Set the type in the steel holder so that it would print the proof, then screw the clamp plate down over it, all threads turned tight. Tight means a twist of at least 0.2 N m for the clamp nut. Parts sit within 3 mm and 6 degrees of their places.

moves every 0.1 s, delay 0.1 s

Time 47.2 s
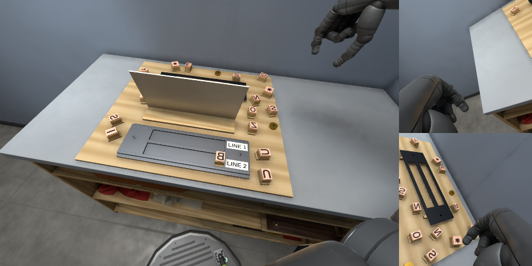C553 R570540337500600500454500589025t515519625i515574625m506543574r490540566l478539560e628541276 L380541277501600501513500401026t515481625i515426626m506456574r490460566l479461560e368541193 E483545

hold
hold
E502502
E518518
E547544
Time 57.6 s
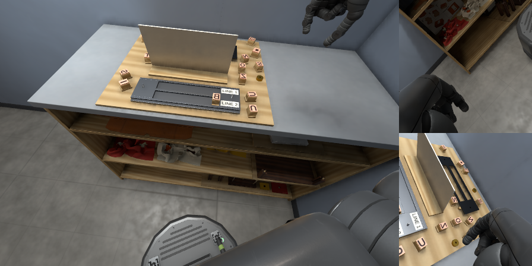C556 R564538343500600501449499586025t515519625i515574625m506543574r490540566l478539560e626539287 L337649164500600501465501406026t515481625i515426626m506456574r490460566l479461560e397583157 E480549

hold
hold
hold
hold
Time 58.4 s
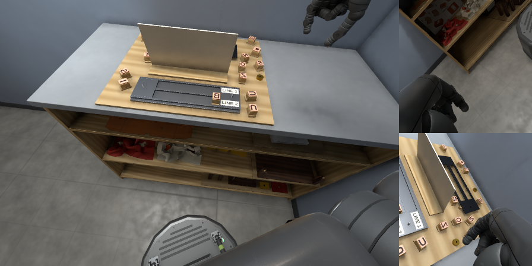C557 R565539342500600500449500586025t515519625i515574625m506543574r490540566l478539560e625539284 L337649163500600500465500406026t515481625i515426626m506456574r490460566l479461560e396583154 E480549

E484498
E458493
E425487
E394481
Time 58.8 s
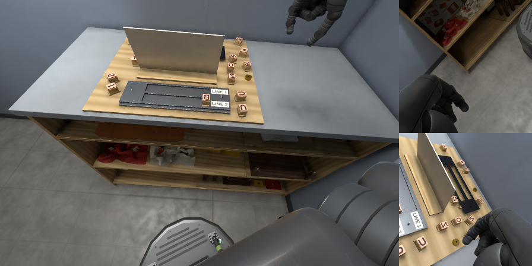C555 R553539347500600500441500581025t515519625i515574625m506543574r490540566l478539560e619539296 L344649147500600500474500403026t515481625i515426626m506456574r490460566l479461560e404583144 E474548

E370477
R500500501 E358475
E356475
E368477
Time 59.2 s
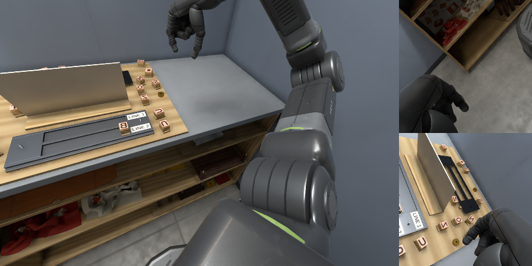C547 R484542356500600500407500538025t515519625i515574625m506543574r490540566l478539560e567543347 L410652076500600500529500404026t515481625i515426626m506456574r490460566l479461560e463586105 E442542

E391481
E423487
hold
hold
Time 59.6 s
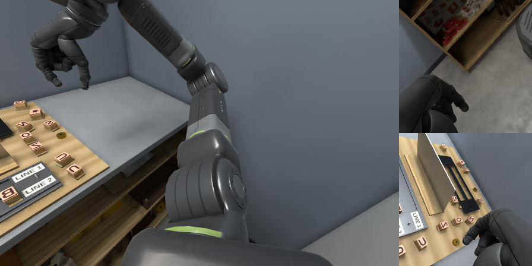C539 R429545335500600500400500493025t515519625i515574625m506543574r490540566l478539560e507546364 L487655051500600500568500427026t515481625i515426626m506456574r490460566l479461560e521589101 E416538

hold
hold
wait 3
E502500
E513500
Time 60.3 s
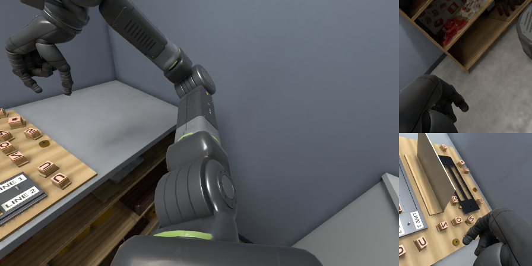C538 R425546332500600500401500489025t515519625i515574625m506543574r490540566l478539560e502546364 L494655051500600500571500430026t515481625i515426626m506456574r490460566l479461560e526590101 E414537

E530500
E552500
E575500
E597500
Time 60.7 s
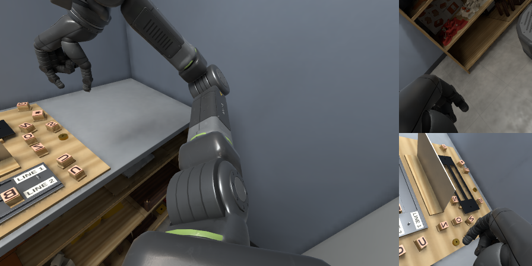C539 R436545339500600500400500500025t515519625i515574625m506543574r490540566l478539560e517546363 L475655052500600500563500422026t515481625i515426626m506456574r490460566l479461560e513589099 E420537

E618500
E636500
E651500
E664500
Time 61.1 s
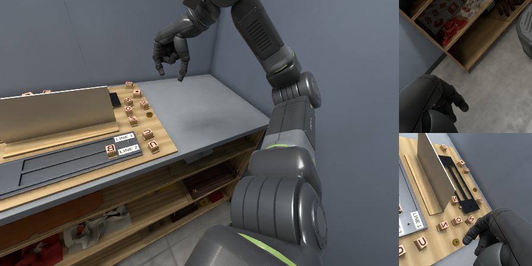C542 R495544356500600500411500546025t515519625i515574625m506543574r490540566l478539560e577544340 L398654083500600500520500402026t515481625i515426626m506456574r490460566l479461560e453588108 E447537

E674500
E681500
E685500
E685500
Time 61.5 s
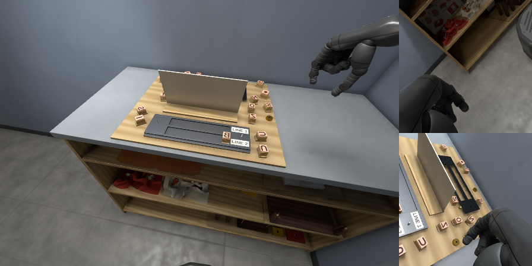C546 R583543326500600500465500594025t515519625i515574625m506543574r490540566l478539560e633543259 L328652189500600500450500414026t515481625i515426626m506456574r490460566l479461560e385587170 E490537

E680500
E673500
E662500
E649500
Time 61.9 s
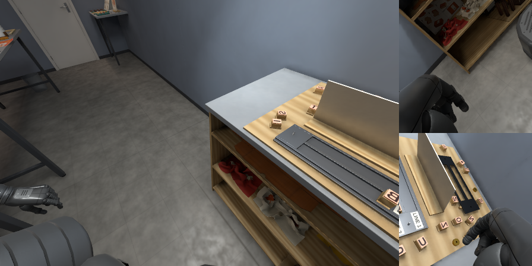C544 R629543238500600500542500591025t515519625i515574625m506543574r490540566l478539560e617544155 L352653322500600500403500475026t515481625i515426626m506456574r490460566l479461560e379587268 E535537

E634500
E615500
E595500
E572500
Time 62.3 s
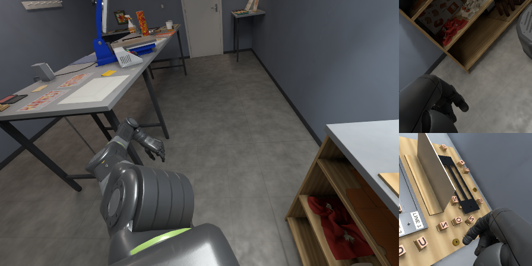C540 R612545162500600500586500550025t515519625i515574625m506543574r490540566l478539560e554545101 L434655390500600500406500535026t515481625i515426626m506456574r490460566l479461560e425589331 E570537

E548500
hold
hold
hold
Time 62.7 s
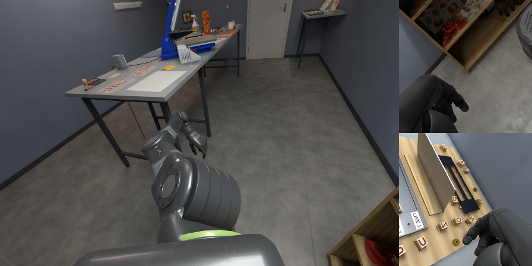C538 R591545134500600500597500526025t515519625i515574625m506543574r490540566l478539560e519546091 L479655402500600500419500559026t515481625i515426626m506456574r490460566l479461560e455590347 E585537

hold
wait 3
E497500
E484501
E461503
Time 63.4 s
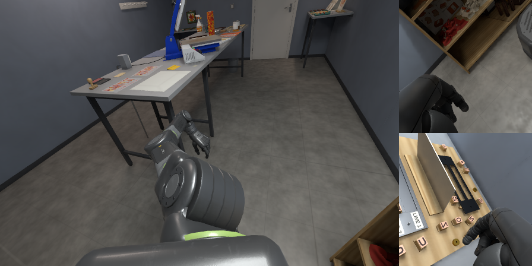C538 R591545135500600500597500526025t515519625i515574625m506543574r490540566l478539560e519546091 L479655402500600500419500559026t515481625i515426626m506456574r490460566l479461560e455590347 E585537

E434505
E406507
E381508
E359510
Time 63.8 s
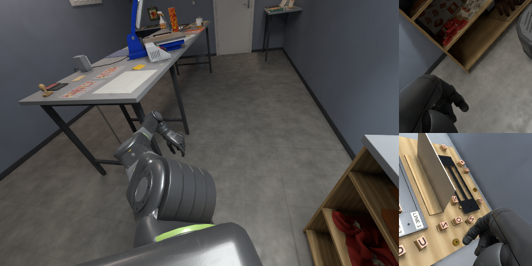C542 R614544165500600500585500553025t515519625i515574625m506543574r490540566l478539560e558544103 L429654388500600500405500532026t515481625i515426626m506456574r490460566l479461560e422588328 E569539

E344511
E334512
E329513
E330513
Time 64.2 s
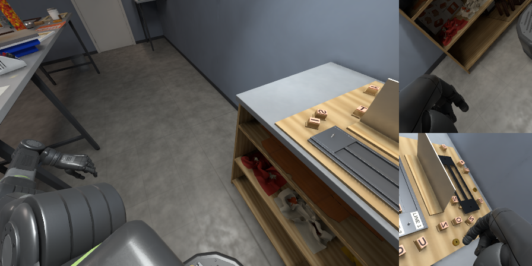C548 R629542239500600500541500591025t515519625i515574625m506543574r490540566l478539560e617542156 L352652322500600500403500475026t515481625i515426626m506456574r490460566l479461560e379586269 E535541

E337512
E350511
E368510
E391508
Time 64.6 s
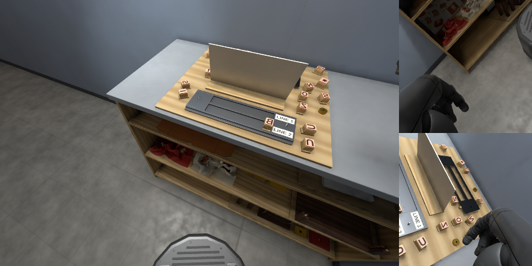C553 R590540321500600500472500596025t515519625i515574625m506543574r490540566l478539560e635540251 L326650203500600500443500418026t515481625i515426626m506456574r490460566l479461560e381584180 E494544

E419506
E449504
hold
hold
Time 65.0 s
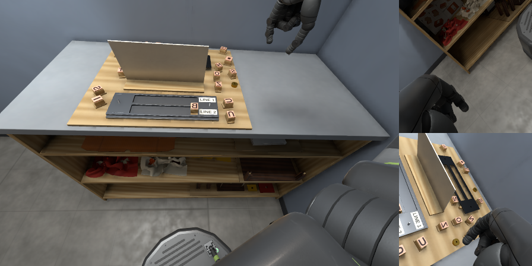C553 R544540350500600500435500576025t515519625i515574625m506543574r490540566l478539560e614540304 L351650135500600500482500402026t515481625i515426626m506456574r490460566l479461560e411584136 E470546

hold
hold
hold
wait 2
B500502497
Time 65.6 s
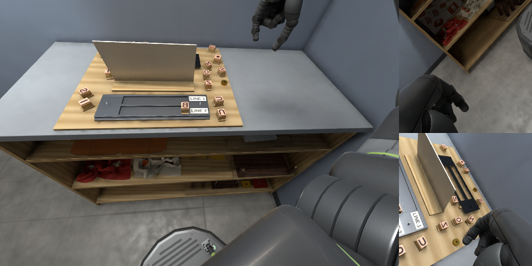C553 R541540351500600500433500575025t515519625i515574625m506543574r490540566l478539560e612540307 L353650131500600500484500401026t515481625i515426626m506456574r490460566l479461560e413584135 E469546

B499506491
B499511481
B499517472
B498523463
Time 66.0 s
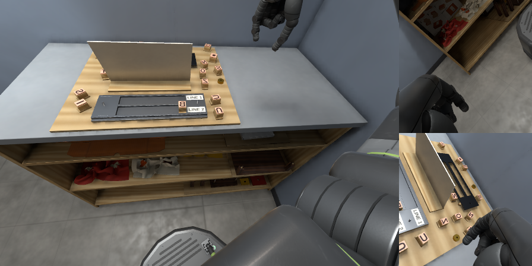C553 R541540351500600500433500575025t515519625i515574625m506543574r490540566l478539560e611540308 L353649131500600500484500401026t515481625i515426626m506456574r490460566l479461560e414584134 E469546

B497529455
B498533447
B498537441
B498541434
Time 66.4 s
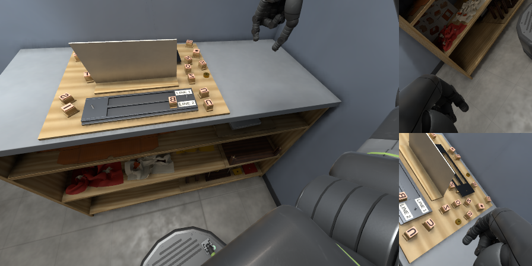C553 R541540351500600500433500575025t515519625i515574625m506543574r490540566l478539560e611540311 L353650131500600500484500401026t515481625i515426626m506456574r490460566l479461560e416584134 E469546

B497544429
B498546425
B498548423
B498549421
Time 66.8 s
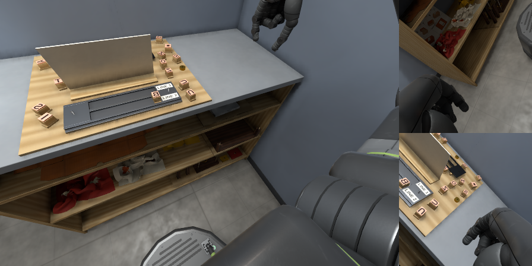C553 R541540351500600500433500575025t515519625i515574625m506543574r490540566l478539560e611540312 L353650132500600500484500401026t515481625i515426626m506456574r490460566l479461560e417584134 E469546

B498550419
B498550419
B498550420
B498547424
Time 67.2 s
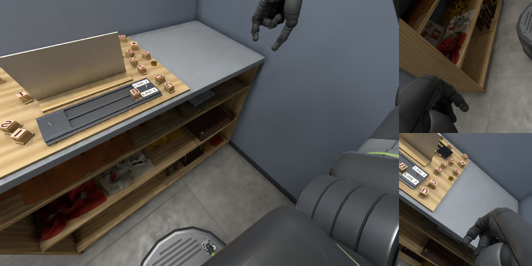C553 R541540351500600500433500575025t515519625i515574625m506543574r490540566l478539560e612540307 L353650132500600500484500401026t515481625i515426626m506456574r490460566l479461560e413584135 E469546

B498545426
B498542431
B498539438
B497535444
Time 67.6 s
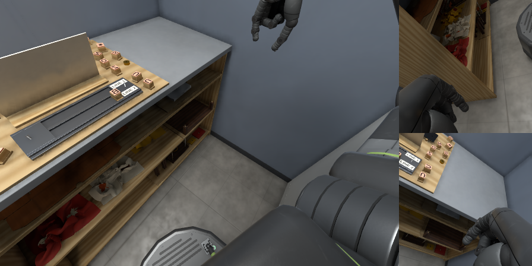C553 R541540352500600500433500575025t515519625i515574625m506543574r490540566l478539560e612540307 L353650132500600500484500401026t515481625i515426626m506456574r490460566l479461560e413584135 E469546

B497530451
B498525459
B499520468
B499515477
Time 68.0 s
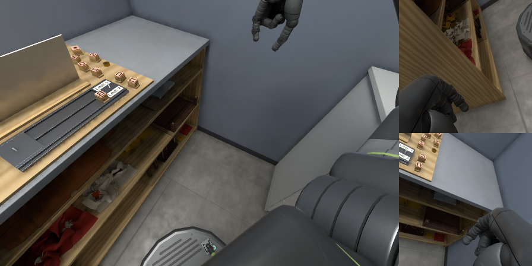C553 R542540352500600500433500575025t515519625i515574625m506543574r490540566l478539560e612540309 L353650132500600500484501401026t515481625i515426626m506456574r490460566l479461560e415584135 E469546

B499509486
hold
hold
hold
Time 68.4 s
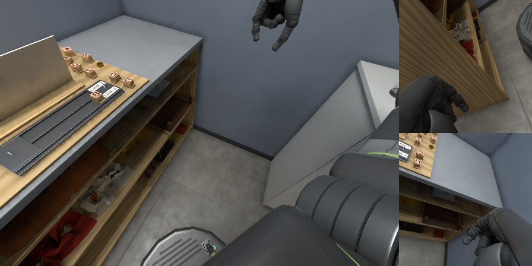C553 R542540351500600500433500575025t515519625i515574625m506543574r490540566l478539560e613540307 L353650132500600500484500401026t515481625i515426626m506456574r490460566l479461560e413584135 E469546

L500499501
hold
hold
hold
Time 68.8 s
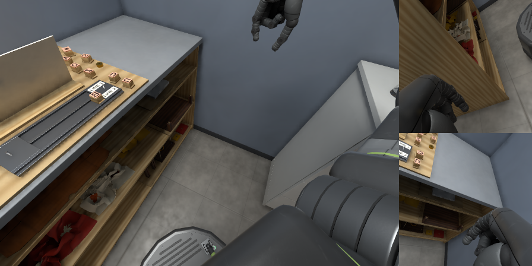C553 R541540351500600500433500575025t515519625i515574625m506543574r490540566l478539560e612540307 L353650131500600500484500401026t515481625i515426626m506456574r490460566l479461560e413584135 E469546

hold
R500501502
R500505502e499506502 L500503501e500505501
R499511502e497515505 L500509500e499512503
R499518503499500500500e496523508 L500515500e499520505
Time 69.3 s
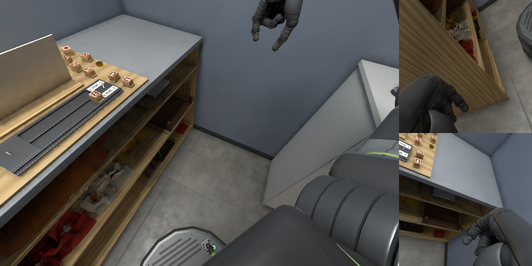C553 R542540351500600500433500575025t515519625i515574625m506543574r490540566l478539560e612540307 L353650131500600500484500401026t515481625i515426626m506456574r490460566l479461560e413583134 E469546

R499523503e495529509 L500520501499500499500e498525506
R499528503499500499500e495534509 L501525501e497528508
R499531502e497534507 L500528500e496528509
R500528502e497532507 L500526500e497527508
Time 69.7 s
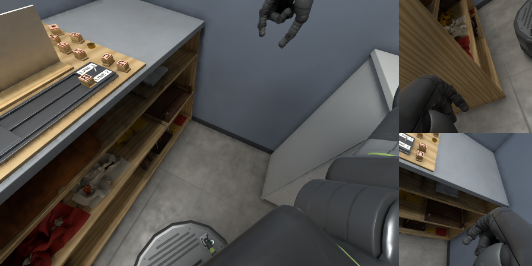C556 R545540345501600499434501575025t515519625i515574625m506543574r490540566l478539560e615542303 L357648125501600500484500401026t515481625i515426626m506456574r490460566l479461560e415583132 E469546

R500525502e497532507 L500524500499500500500e498526507
R500523502e496530508 L500522501e498525506
R500523502499500500500e496529508 L500522501e497525507
R500521501e495527508 L500520500e498524506
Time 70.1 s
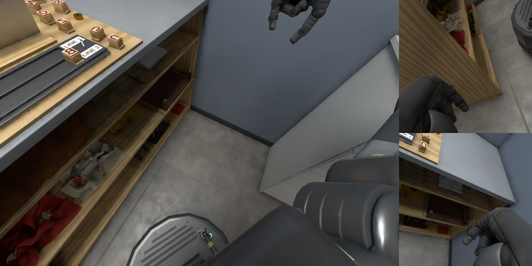C559 R550537339501600499434501575025t515519625i515574625m506543574r490540566l478539560e618540299 L360645120501600499483499401026t515481625i515426626m506456574r490460566l479461560e417580128 E469546

R500523501e495529509 L501522500e497525507
R500521501e495529510 L501520500e497524506
R500521501e495527509 L500519501e497523506
R500519500e494527510 L500518501e497523506
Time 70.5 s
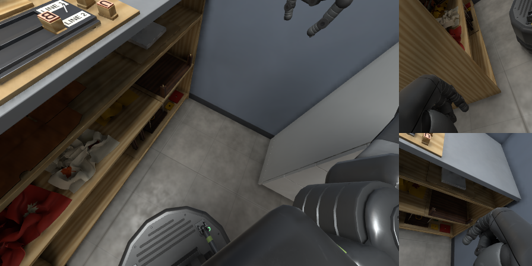C562 R555533331501600499435501576025t515519625i515574625m506543574r490540566l478539560e621540294 L363641113501600499482499402026t515481625i515426626m506456574r490460566l479461560e419577125 E469546

R501519500e494528510 L500520501e497524507
R501519500e494528511 L500519500e496523507
R501518499e493528512 L500518500e496523507
R501516499500500500500e492528514 L500517501e497523507
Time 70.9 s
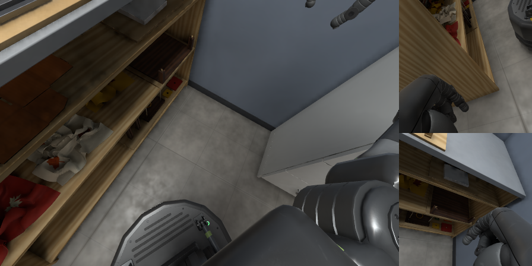C564 R560528324501600499436501577025t515519625i515574625m506543574r490540566l478539560e623537289 L365636108501600499481499402026t515481625i515426626m506456574r490460566l479461560e421573121 E469546

R502512499501500500500e491525515 L500515501501500501500e497522506
R502508498e489522518 L500510501e499521505
R502502497501500501500e492513513 L500504500501500500500e499514503
R501498498e496504505 L500500500501500500500e499505502
